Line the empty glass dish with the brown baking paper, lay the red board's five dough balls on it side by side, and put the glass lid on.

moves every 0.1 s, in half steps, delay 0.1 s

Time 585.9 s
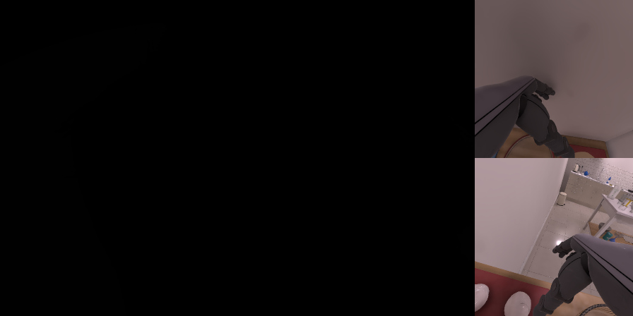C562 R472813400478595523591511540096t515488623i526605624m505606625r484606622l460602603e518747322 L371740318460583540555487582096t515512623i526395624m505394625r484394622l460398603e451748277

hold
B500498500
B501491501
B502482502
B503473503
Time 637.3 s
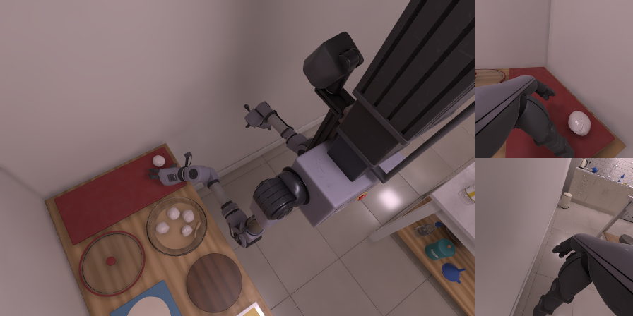C562 R563853493478595523591511541096t515488623i526605624m505606625r484606622l460602603e609787415 L447824409465573559591510541096t515511623i526397625m505395626r489460566l473462559e539798327

L486502528
L496500510502500502500
L500500500
hold
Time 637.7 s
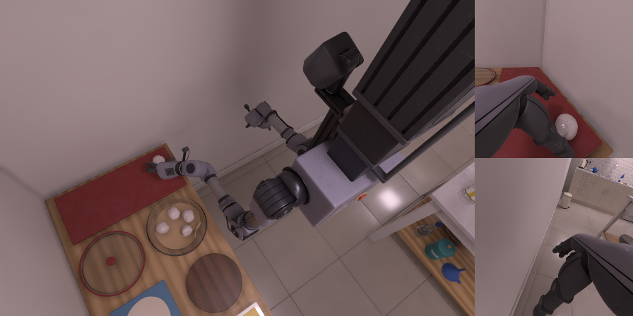C562 R563853493478595523591511541096t515488623i526605624m505606625r484606622l460602603e609787415 L444824415465571561591510541096t515511623i526397625m505395626r489460566l473462559e537797334

L500502500t500496501i500499500
L494516510t500492501i500503500m500504500
L486532522t500490501i499507500m500507500
L482542532t500489500i499510500m500510500
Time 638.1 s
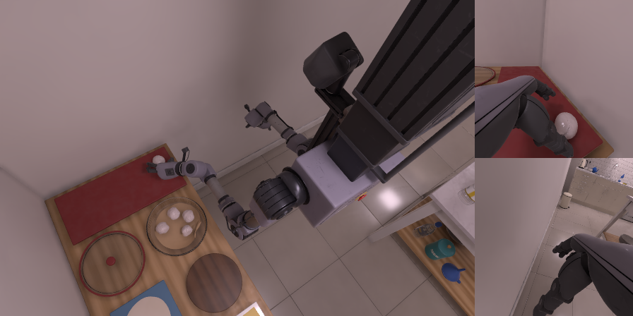C562 R563853493478595523591511541096t515488623i526605624m505606625r484606622l460602603e609787415 L443827416465571561591510541092t515505624i525399626m505397625r489460566l473462559e536797335

L482542532t500489500i499510500m500511500
L488536524t500490500i499510500m500511500
L490526516t500490500i499510500m500511500
L494514510t500489500i499511500m500511500
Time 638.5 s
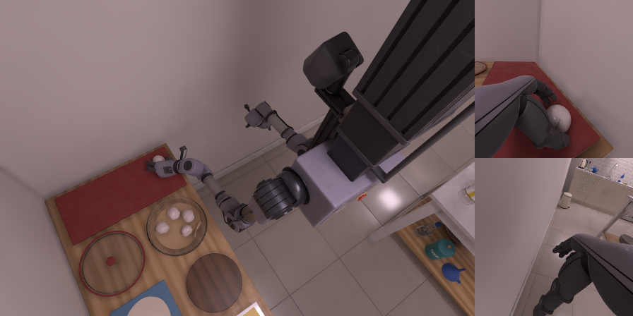C562 R563853493478595523591511541096t515488623i526605624m505606625r484606622l460602603e609787415 L440835422465571561591510541066t515492625i524412626m505410625r489460566l473462559e533796342

L496506504t500489500i499511500m500512500
Lt500490500i499511500m500512500
L500500500t500499500i500501500m500502500r500500499
Lt500498499i500501499m500501499r500500498l500500499
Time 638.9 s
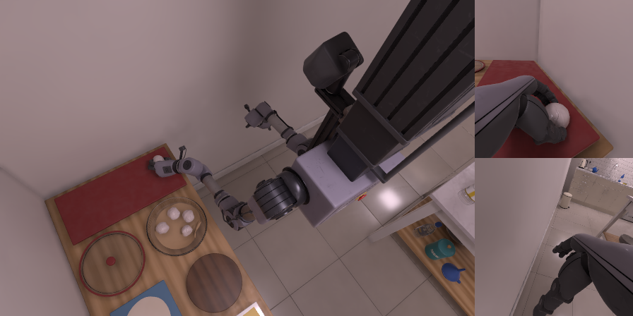C562 R563853493478595523591511541096t515488623i526605624m505606625r484606622l460602603e609787415 L439836423465571561591510541044t515483625i523424626m505423626r489460566l473462559e532796343

Lt500497499i500502499m500502499r500500497l500500498
hold
hold
L500490500l500500499
L500476500
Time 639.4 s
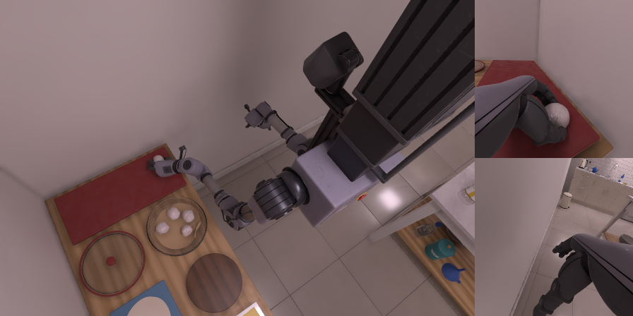C562 R563853493478595523591511541096t515488623i526605624m505606625r484606622l460602603e609787415 L439836423465571561591510541043t515483624i523425625m505423625r489460563l473462557e532796343

L500458496r500499499
L502442492
L504442490
L504452488
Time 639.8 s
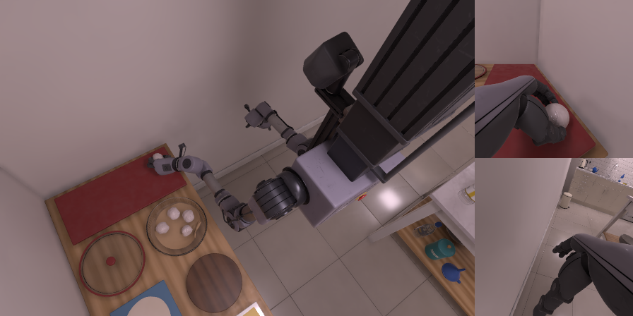C562 R563853493478595523591511541096t515488623i526605624m505606625r484606622l460602603e609787415 L440826422465571561591510541043t515482624i523425625m505424625r489459562l473462556e533796341

L502474492
L500490498
hold
hold
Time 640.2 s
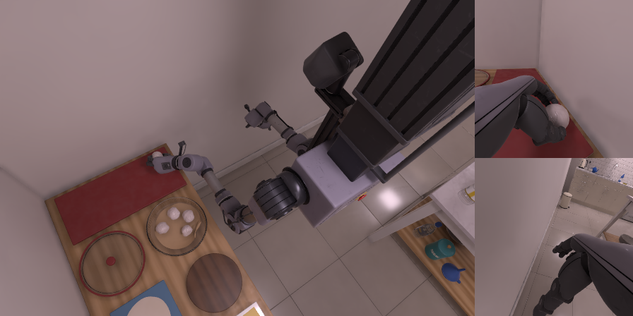C562 R563853493478595523591511541096t515488623i526605624m505606625r484606622l460602603e609787415 L440821420465571561591510541043t515482624i523425625m505424625r489459562l473462556e533796340

L506500478498494498500
L512500454498486498500
L520500432498478496500
L527500418498470496500
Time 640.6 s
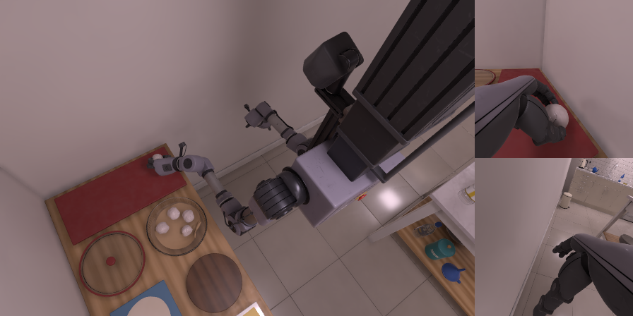C562 R563853493478595523591511541096t515488623i526605624m505606625r484606622l460602603e609787415 L442821414462572558588509547042t515482624i523426625m505424625r489459562l473462556e536797335

L529500410498468496500
L531500402496466496500
L529500400496466494500
L529498398496464494500
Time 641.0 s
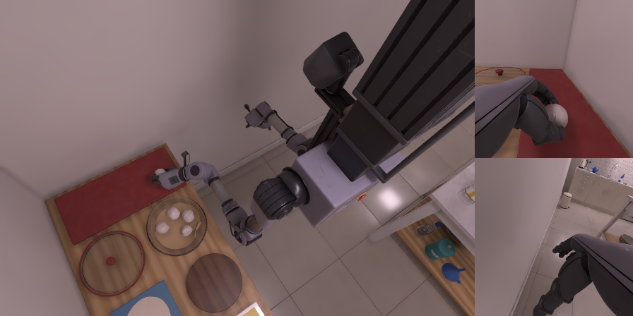C562 R563853493478595523591511541096t515488623i526605624m505606625r484606622l460602603e609787415 L447821397453574548577508564042t515482624i523426625m505424625r489459562l473462556e540798328

L529498400496464496500
L529500400496464496500
L529500400496464496500
L529500398496464494500
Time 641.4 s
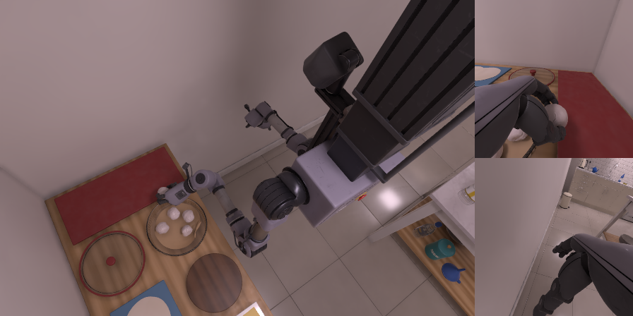C562 R563853493478595523591511541096t515488623i526605624m505606625r484606622l460602603e609787415 L452821375445577533558507581042t515482624i523426625m505424625r489459562l473462556e544797317

L529500398496466494500
L529500400496466494500
L529500400496464496500
L527502402496464496500
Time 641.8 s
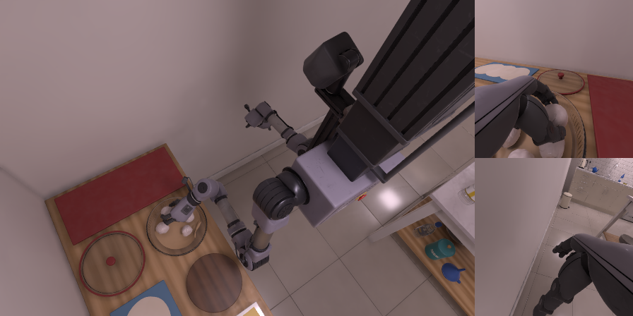C562 R563853493478595523591511541096t515488623i526605624m505606625r484606622l460602603e609787415 L458821353442580517537506593042t515482624i523426625m505424625r489459562l473462556e545794304

L525516410498468494500
L521532422498472494500
L512550452498482498500
L504564480
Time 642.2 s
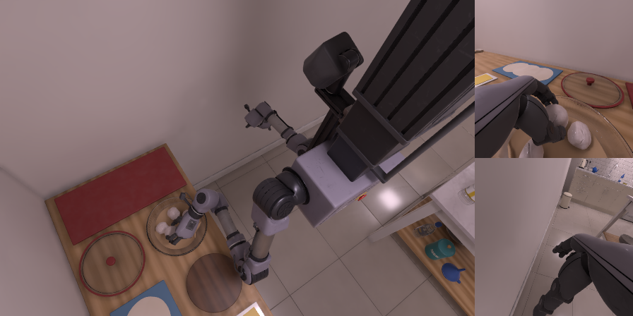C562 R563853493478595523591511541096t515488623i526605624m505606625r484606622l460602603e609787415 L464825333443582503515507599042t515482624i523426625m505424625r489459562l473462556e542789292

L502560498
L500542500
L500522500500500498500
hold
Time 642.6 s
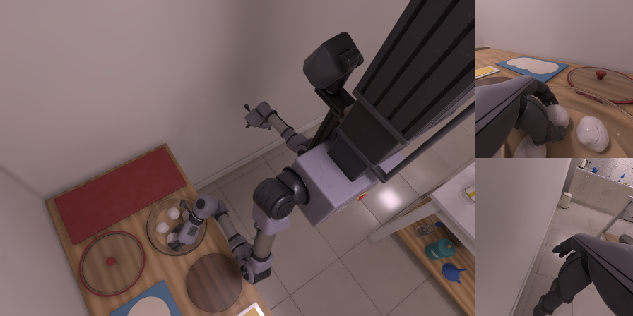C562 R563853493478595523591511541096t515488623i526605624m505606625r484606622l460602603e609787415 L464836330442582500511508599042t515482624i523426625m505424625r489459562l473462556e545790294

hold
hold
L500494500t500503501i500496501m500496501r500501501l500500501
L500474500t500512501i501487501m500488501r500501503l500500502
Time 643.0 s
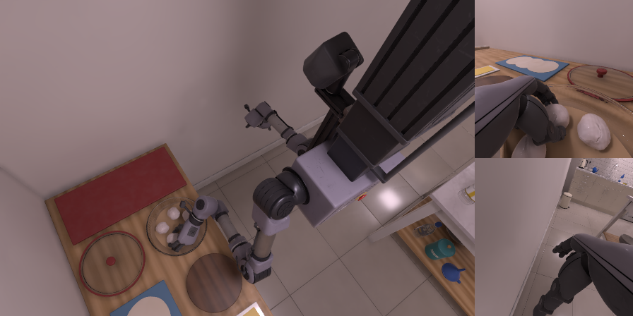C562 R563853493478595523591511541096t515488623i526605624m505606625r484606622l460602603e609787415 L464837330443582500511508599042t515482624i523426625m505424625r489459562l473462556e545790294

L494452498t500518500i502481500m500483500r500501504l500501503
L476436490498500502500t501516500m500486500
L452434480494500504500m500492499
L428456470492502506500i500497500
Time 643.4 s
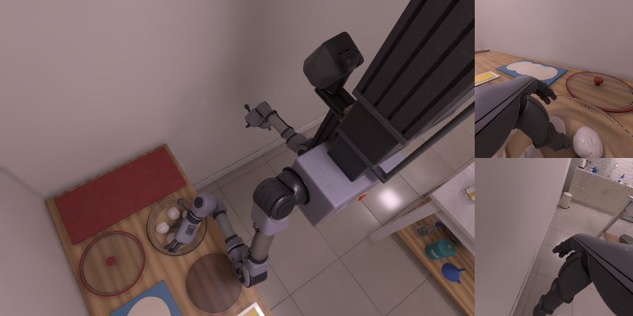C562 R563853493478595523591511541096t515488623i526605624m505606625r484606622l460602603e609787415 L461826329442582500512509599077t515499625i525408625m505407626r489460566l473463559e541788291

L412486461492502508500
L404502457490500508500
L402506457490500508500
L404508459492502508500
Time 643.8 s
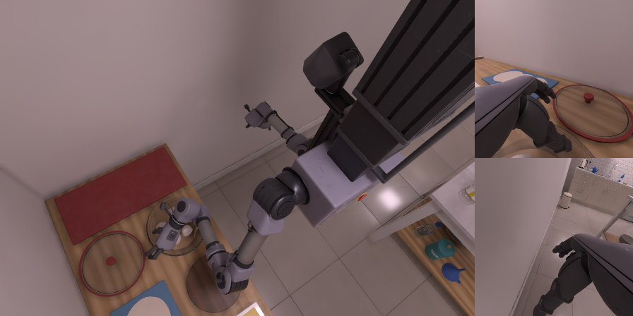C562 R563853493478595523591511541096t515488623i526605624m505606625r484606622l460602603e609787415 L442823321438578495512516598080t515501625i525406625m505406625r489460566l473463559e523780284

L406508459492502508500
L408508461490502508500
L412508463490502508500
L430506470494502506500
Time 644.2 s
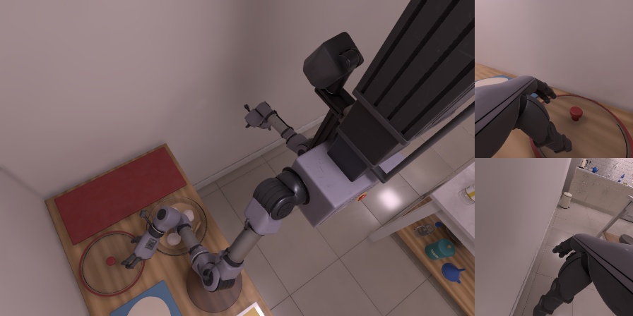C562 R563853493478595523591511541096t515488623i526605624m505606625r484606622l460602603e609787415 L419825311433574490512524596080t515501625i525406625m505406625r489460566l473463559e510775286

L452506478496500504500
L476504488
L492502498
hold
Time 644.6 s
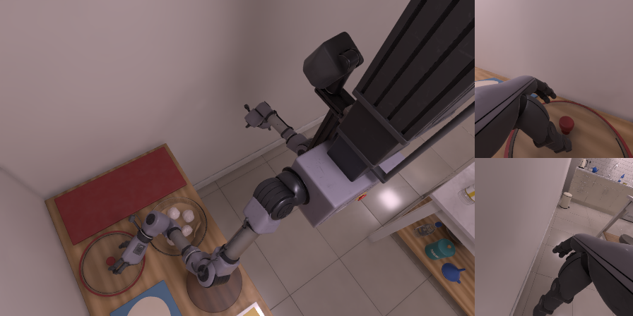C562 R563853493478595523591511541096t515488623i526605624m505606625r484606622l460602603e609787415 L412826308432572489511526596080t515501625i525406625m505406625r489460566l473463559e507774288

hold
L488518498i500502500m500502500
L474534496t500497500i499505500m500505500
L468542494t500493499i499509500m500509500
L470540494t500490499i499510500m500511500
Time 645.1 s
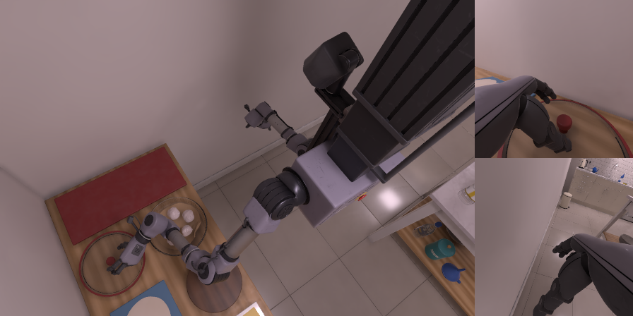C562 R563853493478595523591511541096t515488623i526605624m505606625r484606622l460602603e609787415 L410829308432572489511526596078t515501625i525408625m505408625r489460566l473463559e507777292

L478532496t500490500i499511500m500511500
L484522498t499490500i499511500m500511500
L490510498t500489500i499511500m500511500
L496506498t500490500i499511500m500511500
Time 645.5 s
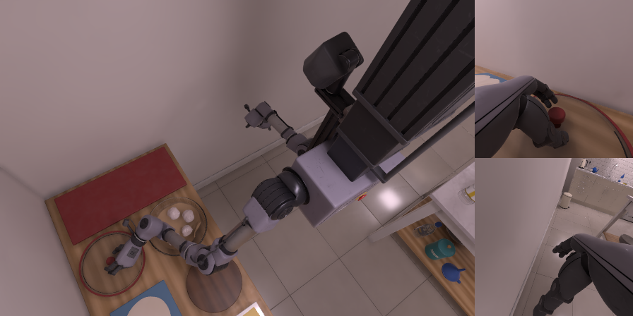C562 R563853493478595523591511541096t515488623i526605624m505606625r484606622l460602603e609787415 L404836307432572489512526596053t515489624i523421625m505421625r489460566l473463559e506780300

Lt500490500i499511500m500511500
Lt500490500i499511500m500511500
Lt500490500i499511500m500511500
Lt500490500i500500499m500505500
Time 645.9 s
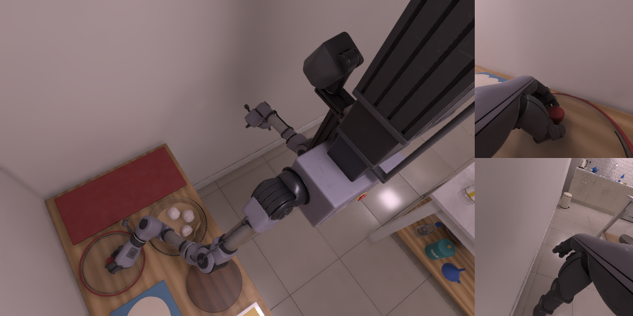C562 R563853493478595523591511541096t515488623i526605624m505606625r484606622l460602603e609787415 L404837307432572489511526596029t515477624i522432626m505434625r489460566l473463559e506780301

Lt500500499i500501499
Lt501494498i499508498m500503498r500500499l500499499
Lt501490496i499514497m500507496r500500497l500500498
L500498502t502484496i499515497m500509496l500500497
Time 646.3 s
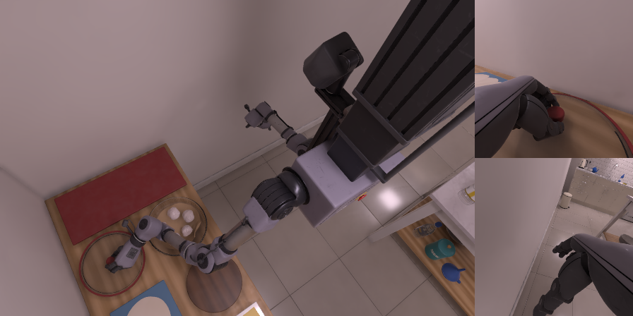C562 R563853493478595523591511541096t515488623i526605624m505606625r484606622l460602603e609787415 L404837306432572489511526596023t515473624i522433626m505437626r489460566l473463559e506780301

L500488504r500500497
L500476502t503483496r500500497l500500498
L498456500m500506497l500500498
L496440498i499511496r500500497l500500498
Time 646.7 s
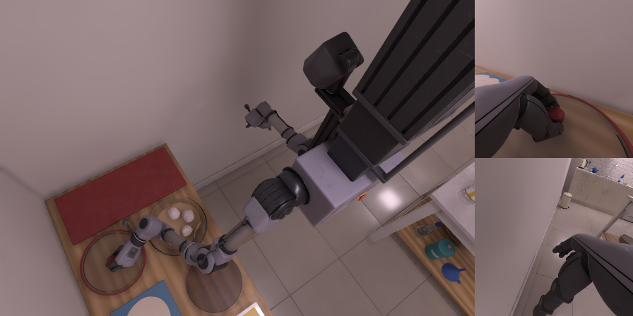C562 R564853494478595523591511541096t515488623i526605624m505606625r484606622l460602603e609787415 L404834307432573489512526596021t513474624i522436626m505440625r489460562l473463556e505778298

L496424500
L498420500t505484496m500503499r500499497l500499498
L498434500
L498454500
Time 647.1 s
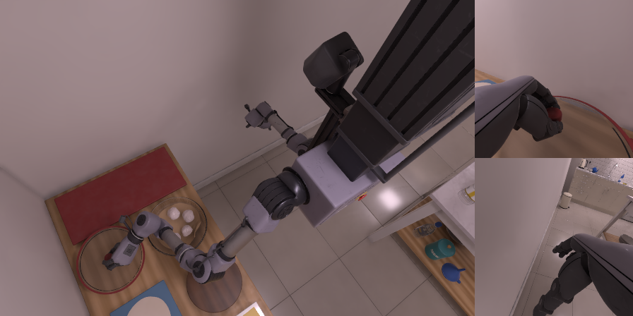C562 R563853493478595523591511541096t515488623i526605624m505606625r484606622l460602603e609787415 L404820307432572489512526596013t515469623i521441624m505441624r488459559l473462554e501770288

L500474500t501488496i499508498m500508497r500499498l500499498
hold
hold
Lr500499499l500499499
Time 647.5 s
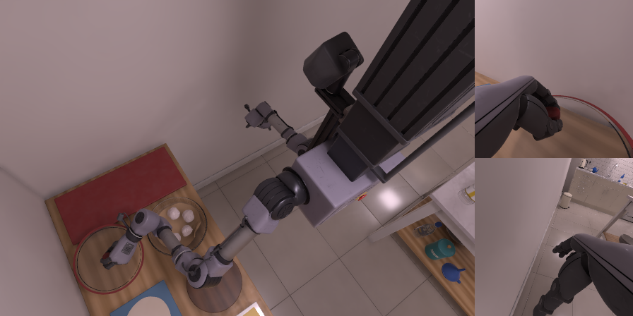C562 R563853493478595523591511541096t515488623i526605624m505606625r484606622l460602603e609787415 L404816307432572489512526596011t514468623i521442625m505442625r488458557l473461552e500767286

hold
hold
L496494500
hold
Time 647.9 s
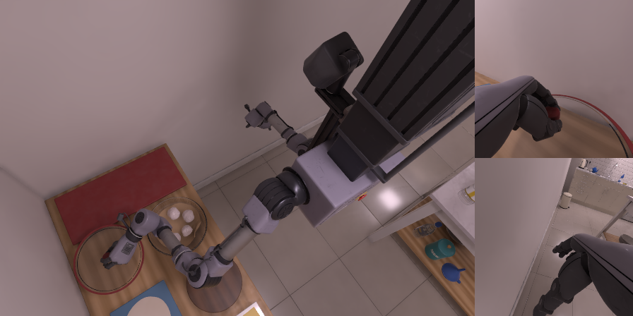C562 R563853493478595523591511541096t515488623i526605624m505606625r484606622l460602603e609787415 L404816307432572489511526596011t513469623i521443625m505442625r488457556l472460551e500767286

L496494500
hold
hold
hold
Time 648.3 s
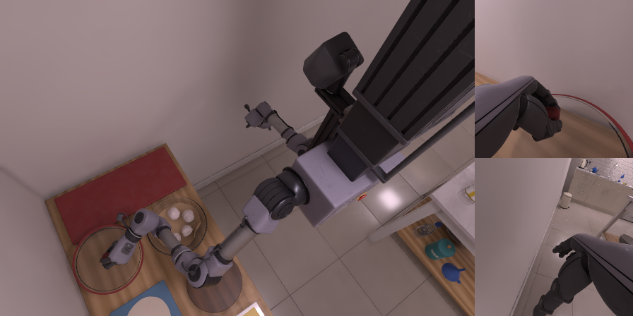C562 R563853493478595523591511541096t515488623i526605624m505606625r484606622l460602603e609787415 L404816307432572489511526596012t513469623i521442625m505442625r488457556l472460551e499767287

L518494512500504500500
L540494524500508500500
L564498536500512500500
L578498545500516500500t503487497i500505498m500508496
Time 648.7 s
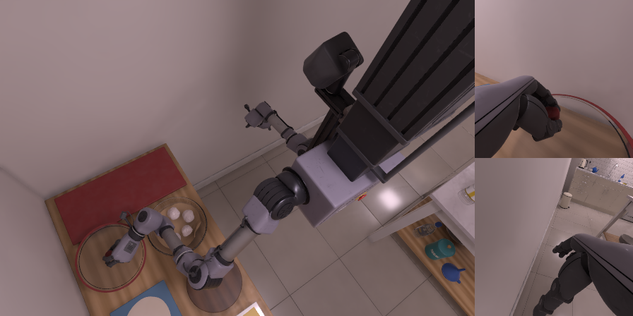C562 R563853493478595523591511541096t515488623i526605624m505606625r484606622l460602603e609787415 L409815310431572491515526595011t514468623i521443625m505442625r488457556l472460551e503767283

L584498549500516498500
L588496551500516498500
L588498553500516500500
L588496555500518500500
